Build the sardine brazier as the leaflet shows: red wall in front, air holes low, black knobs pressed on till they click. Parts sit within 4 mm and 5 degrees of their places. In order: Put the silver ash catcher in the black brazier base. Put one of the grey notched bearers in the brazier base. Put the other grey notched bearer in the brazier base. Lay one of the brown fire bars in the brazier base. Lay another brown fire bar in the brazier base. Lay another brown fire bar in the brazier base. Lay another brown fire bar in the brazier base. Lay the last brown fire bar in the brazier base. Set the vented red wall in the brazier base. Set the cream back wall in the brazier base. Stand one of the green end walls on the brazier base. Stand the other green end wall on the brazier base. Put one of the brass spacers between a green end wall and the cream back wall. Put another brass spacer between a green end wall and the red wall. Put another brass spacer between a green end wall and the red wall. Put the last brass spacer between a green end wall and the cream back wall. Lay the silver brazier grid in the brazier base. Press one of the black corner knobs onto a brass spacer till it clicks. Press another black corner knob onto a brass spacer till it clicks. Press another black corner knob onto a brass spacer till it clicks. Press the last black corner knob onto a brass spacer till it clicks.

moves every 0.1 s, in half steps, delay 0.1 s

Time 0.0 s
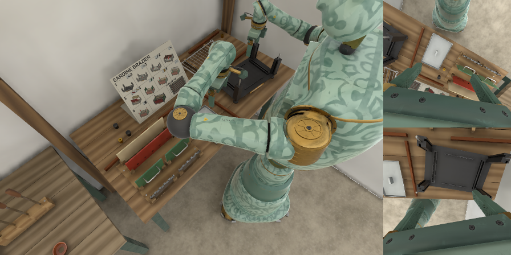C559 R573703492501600500548499587110e638678481 L522686401500600500451500413110e491636336

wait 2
R499502502503498500500
R495506506508496499500
R490512512514496499500
R484516516520494498500 L501498498
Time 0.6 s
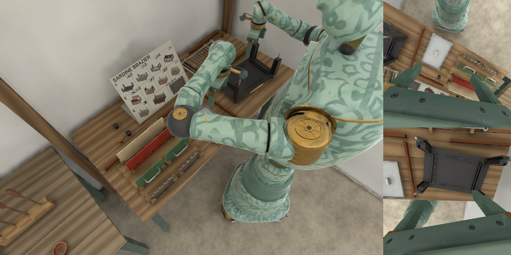C559 R573704493501600504547496588110e638678480 L522686401500600500451500413110e491636336

R479518519527490499500
R472516521531486500500e488512493
R465514523536482501500e485512493
R455510523543480502500e480514489
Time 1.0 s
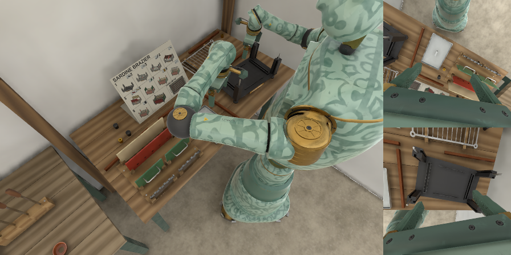C559 R567708498500596527538475589110e634681479 L522686401500600500451500413110e491635336

R442504520549476504500e477518484
R430494512553470508500e476520482
R417482504558464511500e474522481
R405468489560460516500e471522479
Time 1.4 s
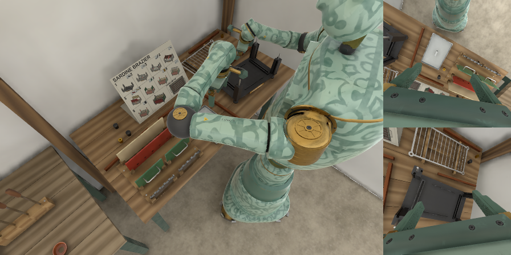C559 R553707501487580559522445580110e628685475 L522686401500600500451500413110e491635336

R395452473561454517500e472520477
R391436462565448515500e474518478
R398428457569444510500
R407426462572440500500e491506492
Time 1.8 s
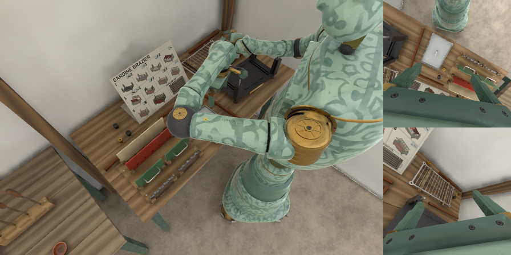C559 R534697495460550577507419557110e624687472 L522686401500600500451500413110e491635336

R419428469577440488500e499500502
R428432474582442479500e506494508
R435440472587444473500e511490512
R439450460592446470500e513490513
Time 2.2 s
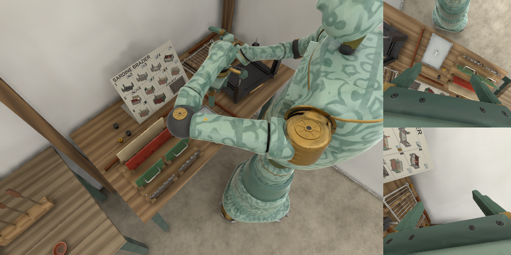C559 R515682488428510569482402496110e623687472 L522686401500600500451500413110e491635336

R444462446595448470500e513490513
R449472432598448469500e513488513
R455488419601446472500e513488513
R466506410601446475500e513488513
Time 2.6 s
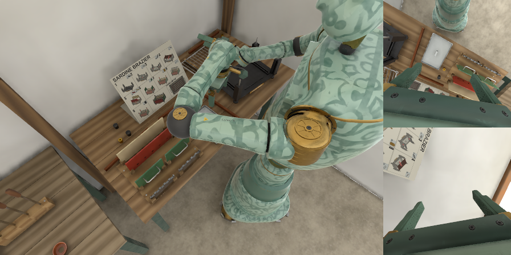C559 R506676477410492542477428435110e624686474 L522686401500600500451500413110e491635336

R479524403603446476500e513488513
R492540400602444480500e513488513
R506558401602442483500e513488513
R520572407598440485500e510486513
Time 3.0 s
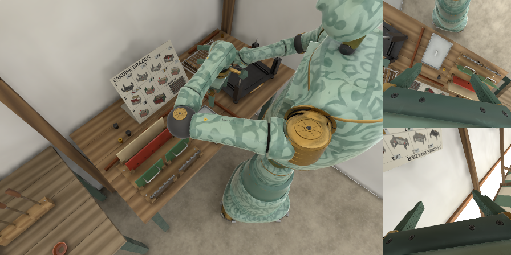C559 R502684454401494491509502400110e627683477 L522686401500600500451500413110e491635336

R534580414595438488500e509484515
R545578426593434494500e505480519
R554570441589430499500e497472526
R557552453580428501500e488462534
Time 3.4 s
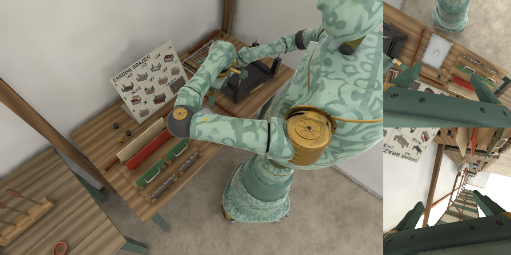C559 R510699439412515455546553429110e628681479 L522686400500600500451500413110e491635336

R557536469571430502500e477454538
R555530486563432495500
R555530509561438488500
R553534530561446483500
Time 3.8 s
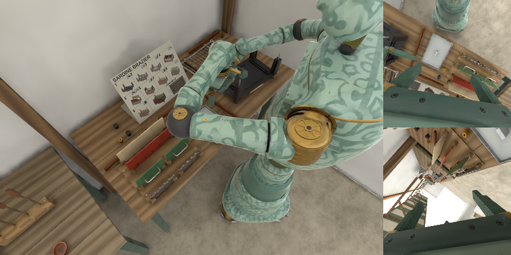C559 R521707434441544432567573490110e624672486 L522686401500600500451500413110e491635336

R552532550559454482500
R551528568558460480500
R546520582556466479500
R543512590555470481500
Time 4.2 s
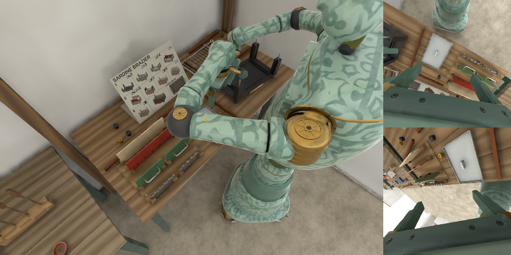C559 R532713445469576443571558540110e618662492 L522686401500600500451500413110e491635336

R539504594552476481500
R535496593548480483500
R530490589542484483500
R527486584538488485500
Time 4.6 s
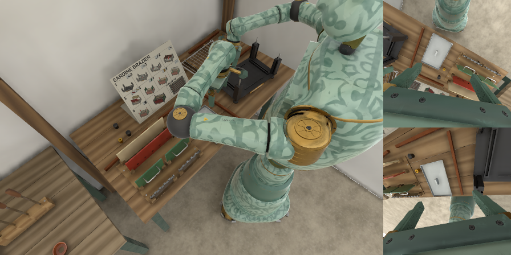C559 R540714466489596474567527570110e616652496 L522686401500600500451500413110e491635336

R521484575534492487500
R517482564530492489500
R515482551525494492500
R512484539518496494500
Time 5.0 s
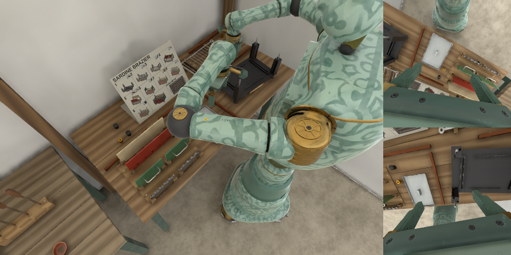C559 R543711479497600492564507576110e615648497 L522686401500600500451500413110e491635336

R508490525511498496500
R504494514507498498500
hold
hold
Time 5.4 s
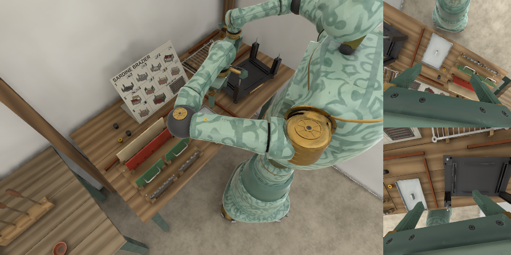C559 R544709484500600500563500578110e615646498 L522686401500600500451500413110e491635336

R495514478500502500460 L487516484500486500460
R488532454500502500460 L470536467500472500460
R483550429498502499460 L453554451500458500460
R478558414500504500460 L442564439500448500460
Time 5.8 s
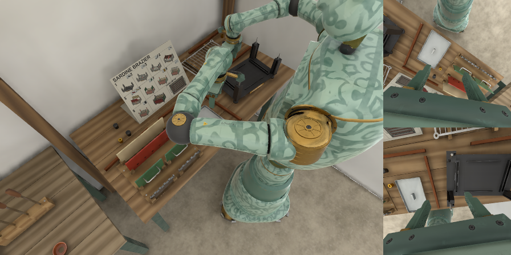C559 R542715476500600500564500577068e611650496 L517693395500600500467500405061e490639329

R477566406500504500466 L437572432500440500469e500544412
R476568403500504500500 L437574432500438500500
R476568403500504500500 L437574432502440501500
R476570403500504500500 L437574432502440501500
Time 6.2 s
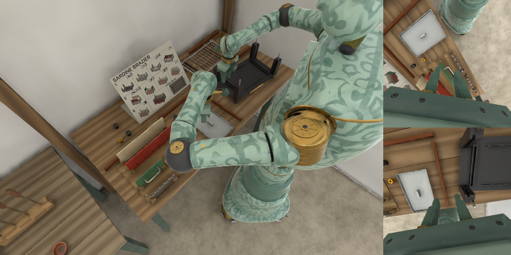C559 R538727459501600500566500575034e603657491 L505706383501600500505500400030e490645315

R476568403499504502500 L437574432500440500500
R478566404499504502500 L437574432500440500500
R478568404500504500500 L438574433499440502500
R475568404500504500500 L441568436499444502500
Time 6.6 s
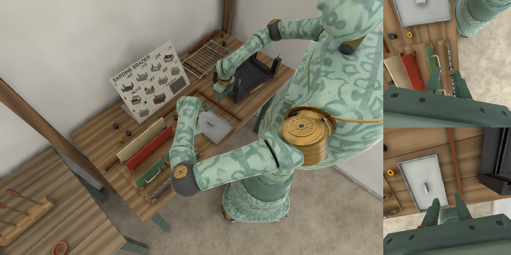C559 R533742439501600500568500573034e592668480 L492722368500600500547500412030e494651300

R477566406499504502500 L451556446500454500500
R479562410499504502500 L462542461502466501500
R483552426 L481522479502480501500
R488538446
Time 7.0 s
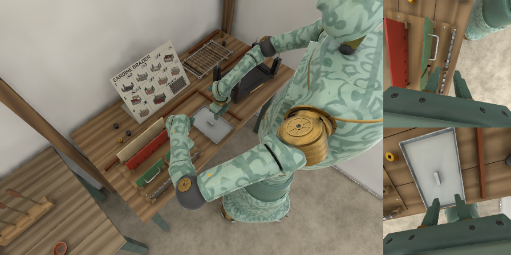C559 R529755419501600500570500572034e583677465 L483733358500600500571500430030e497655293

R493520471500502503500
hold
R500500500
hold
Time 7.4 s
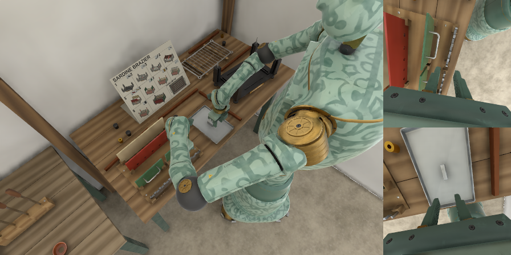C559 R528759414500600500571500571034e580681457 L483733358500600500572500431030e498655292

hold
hold
R481514523
R462532546
R455556554501498498500
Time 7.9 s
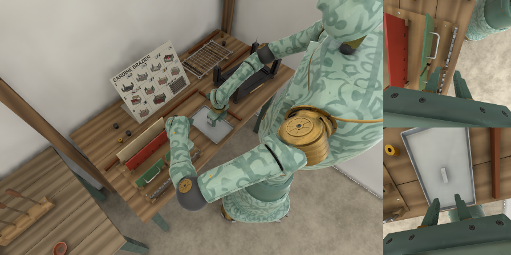C559 R525761417500600500571500571034e580681457 L483733358500600500572500431030e498655292

R464570543
R480566525
R492550509
R499528502
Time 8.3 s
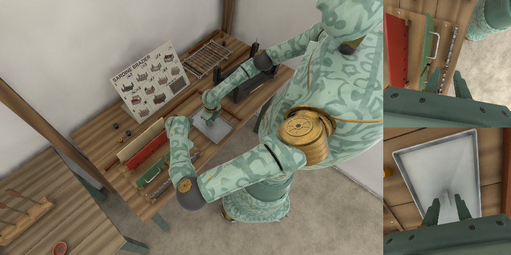C559 R519774424502600500570499572034e576682448 L483733358500600500572500431030e498655292

hold
R500502500502500501500
hold
hold
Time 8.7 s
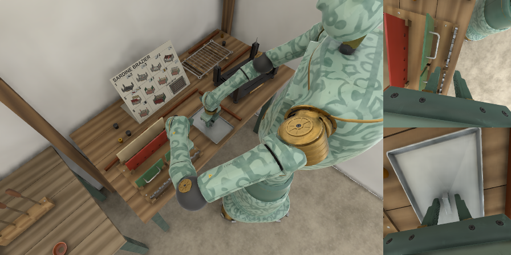C559 R519777424501600501570499572034e576683445 L483733358500600500572500431030e498655292

R502498501500500500466
R502498501
hold
hold
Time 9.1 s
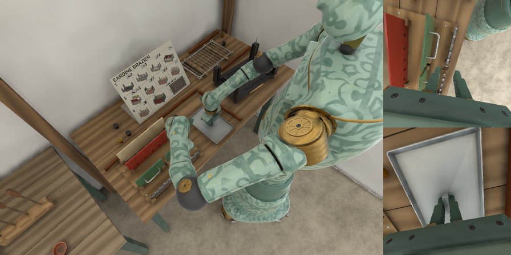C559 R519777424501600501570499572011e576683445 L483733358500600500572500431030e498655292

R500494500
R500470500
R500436500e505480551
R500402500e505468569
R503376503e504458573
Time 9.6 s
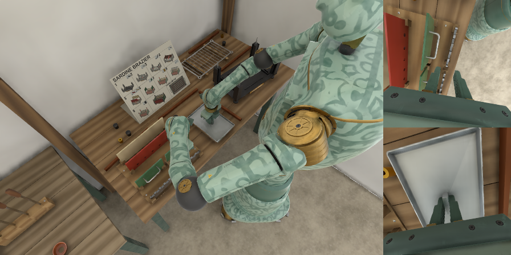C559 R519766425501600501570499571012e577680454 L483733358500600500572500431030e498655292

R502364507e502452569
R505366512e500446562
R509368520e502440561
R513374534500498500500e506438562
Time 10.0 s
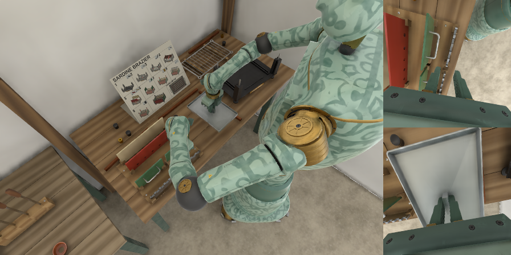C559 R520743426500600501570499571012e577673464 L483733358500600500572500431030e498655292

R523402563500490500500e526446568
R534438590500482500500
R543468611500470500500
R548484620500460500500
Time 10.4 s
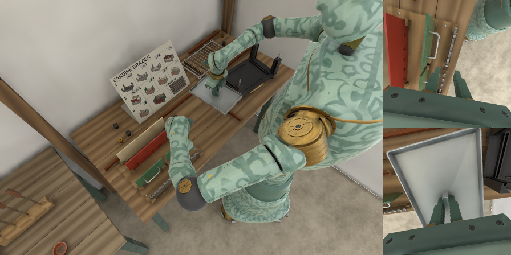C559 R525726441500600501563499578012e583662478 L483733358500600500572500431030e498655292

R554492620500456500500
R562492616500456500500
R573494607500458500500
R583494600502456501500
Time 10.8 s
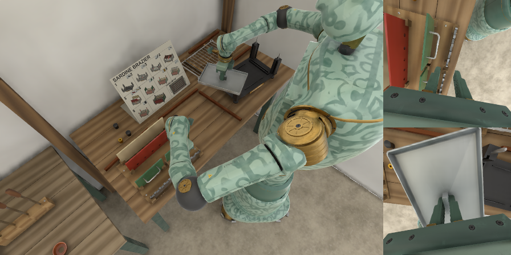C559 R536724465500600500535500594012e601658490 L483733358500600500572500431030e498655292

R594494590502456501500
R600494583500456500500
R606496572501456498500
R611498566501456498500
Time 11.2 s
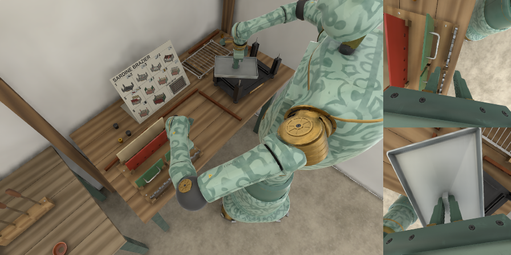C559 R556724484499600500504501600012e623653496 L483733358500600500572500431030e498655292

R610510562501456498500
R599530556500456500500
R573570540500456500500
R545602524501456498500
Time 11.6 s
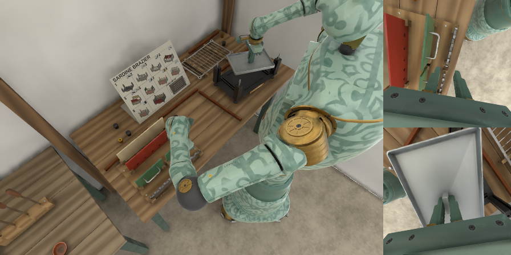C559 R577729497499600499471500596012e642645497 L483733358500600500572500431030e498655292

R522620511501456498500
R511618506501460498500
R504598501500468500500
R501572498502478501500
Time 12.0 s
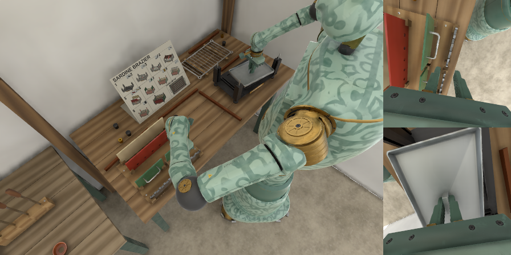C559 R582753499500600499444501583012e640653495 L483733358500600500572500431030e498655292

R500540497502488501500
hold
hold
hold
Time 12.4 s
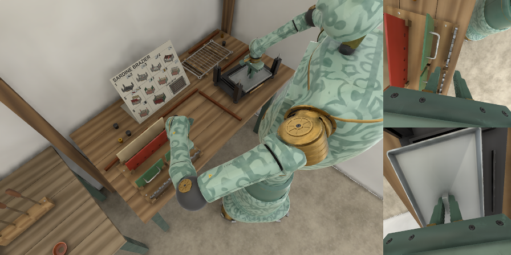C559 R582761499500600500438500578012e637659493 L483733358500600500572500431030e498655292

hold
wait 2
R500496497
hold
hold
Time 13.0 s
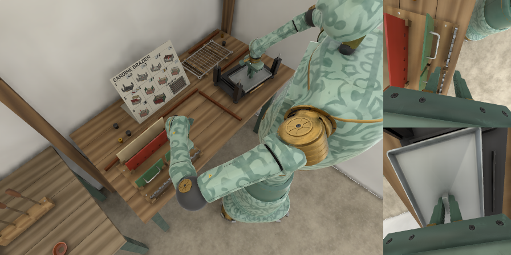C559 R582761499500600500438500579012e637659493 L483733358500600500572500431030e498655292

hold
R488500518
R476504535501498498500
R473504542
R478504536
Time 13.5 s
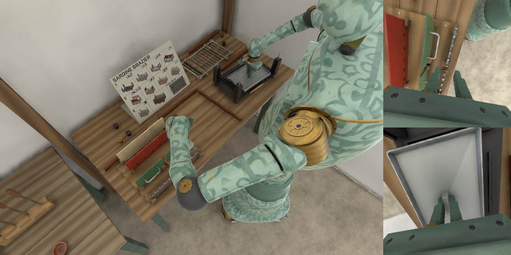C559 R580762503500600500438501578012e634661492 L483733358500600500572500431030e498655292

R487498523
hold
hold
hold
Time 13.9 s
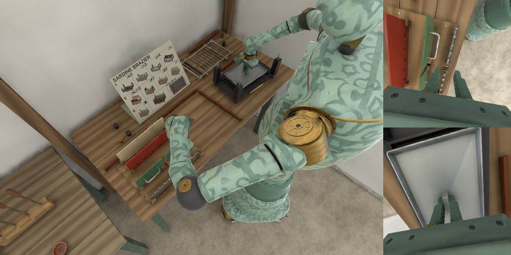C559 R576762508501600500437501578012e631663492 L483733358500600500572500431030e498655292

R501498498
hold
hold
R503498500
hold
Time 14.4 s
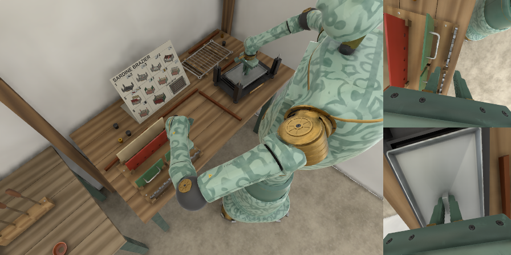C559 R577763507501600500437500578012e631663492 L483733358500600500572500431030e498655292

hold
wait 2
R498498499
R498502499503500500500
R500506497
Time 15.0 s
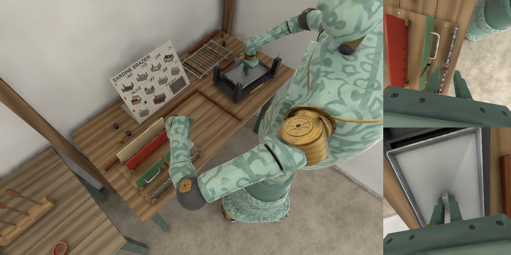C559 R577763507501600500437500578012e631663492 L483733358500600500572500431030e498655292

R501508498
R500508500
R500508500
R501508498
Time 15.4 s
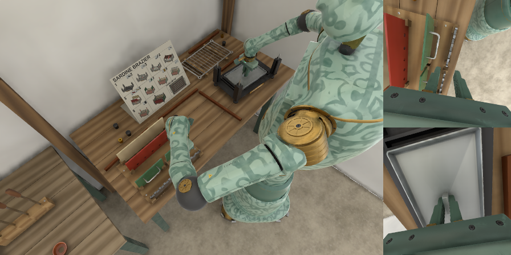C559 R577766507501600501437500578012e630664491 L483733358500600500572500431030e498655292

R501508498
R500508500
R500504500
R501496498
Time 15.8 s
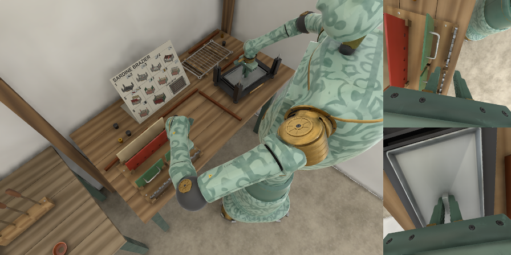C559 R577768507501600501437500578012e629666490 L483733358500600500572500431030e498655292

hold
hold
hold
R500496500
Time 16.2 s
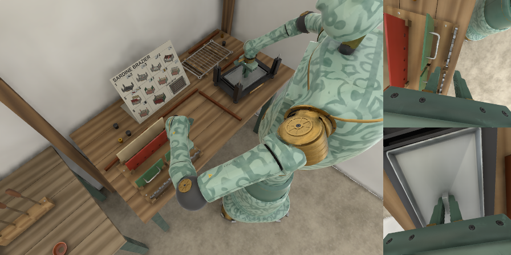C559 R577768507501600501437500578012e629666490 L483733358500600500572500431030e498655292

hold
R500498500500500500516
hold
R500498500
hold
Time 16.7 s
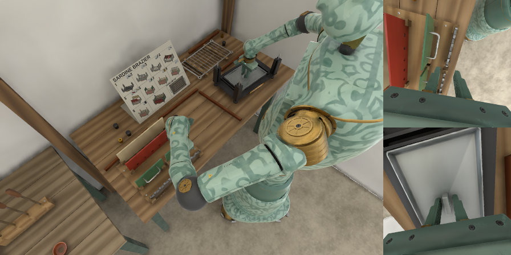C559 R577767507501600501437500578028e629666490 L483733358500600500572500431030e498655292

R502496501 L497504495
R500484500 L482518480
R500468500 L465536461
R500454497 L448556444
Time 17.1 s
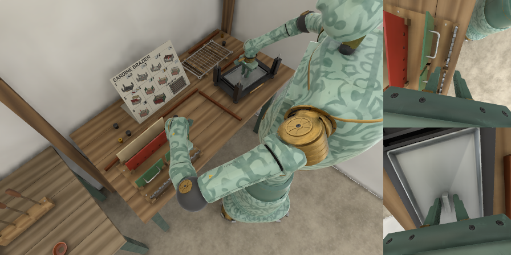C559 R577766507501600501437500578028e630665491 L482734356500600500572500431030e498655291

R502444491500500500503 L438566431
R500434472498496499500 L433570427
R499434442498492499500 L436566429
R498450405498490499500 L449554442
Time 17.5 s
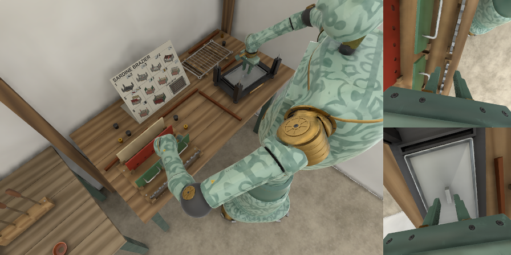C559 R577755505501600501437500577031e634658494 L470747343501600500572500431030e501659288

R498470377498490499500 L463538459
R497486363497488500500 L481520479
R495498361499488502500
R494502363498488499500
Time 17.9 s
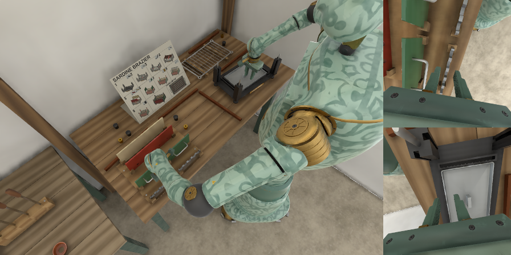C559 R576747479501600501430500572031e636658493 L462756334500600500572500431030e502663289

R485504364498488499500
R476504366497488500500
R469504368499488502500
R460502369500488500500
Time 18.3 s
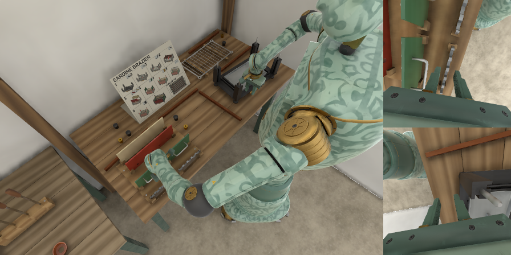C559 R573748454500600500425500566031e630666490 L462756334500600500572500431030e502662289

R451502374500488500500
R442502379500488500500
R435504381498488499500
R429504385498488499500
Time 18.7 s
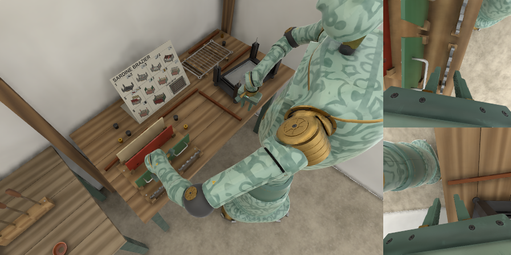C559 R562749425500600501419500559031e607682475 L462756334500600500572500431030e502662289

R427504388499488502500
R427508391499490502500
R431516399499490502500
R446526421499490502500
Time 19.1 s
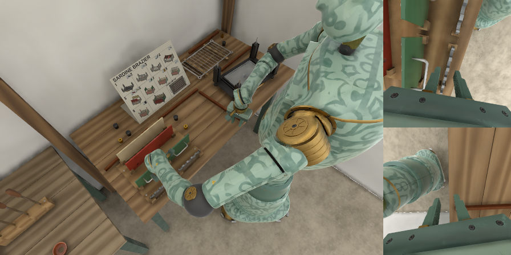C559 R547751402501600500415501552031e589688456 L462756334500600500572500431030e502662289

R465528448
R483518476
hold
hold
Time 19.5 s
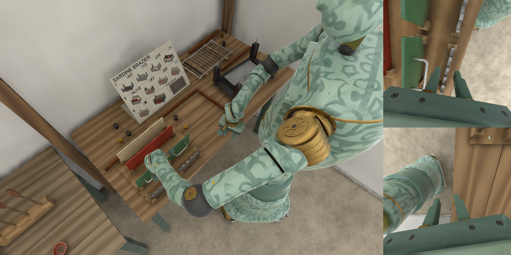C559 R541755392501600500413501549031e585689448 L462756334500600500572500431030e502662289

R502500501
hold
R502500501500498500500
L489508485
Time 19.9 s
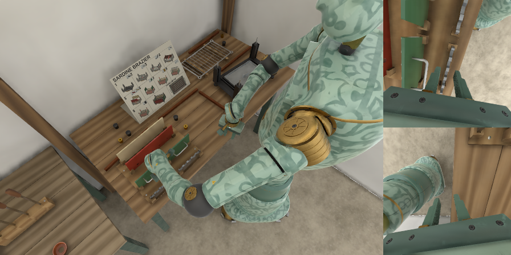C559 R540755392500600500413500549031e585689448 L462756334500600500572500431030e502662289

R500500500500500500500 L471520466
L463538457
L468556463
L481558479499500502500
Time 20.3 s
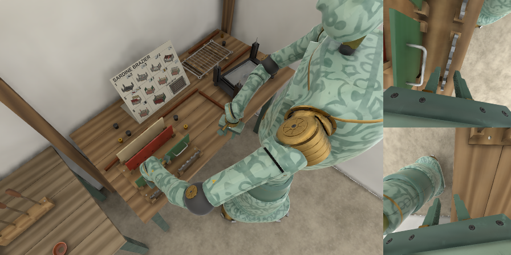C559 R540756392500600500413500549031e585689448 L456763326500600500572500431030e503667293

L494550492
L498530499
hold
hold
